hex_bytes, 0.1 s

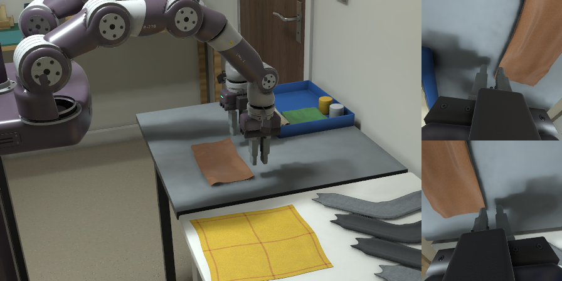R 92 716 1368, -5 100 -1, 97 5 25, 19. L 45 717 1554, -4 100 -2, -94 -4 -33, 19. Base. Camera 766, -2 43 90, 100 5 0

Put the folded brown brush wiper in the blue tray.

7B67D57AD800800800CD881682B7B8802808734C76800800800
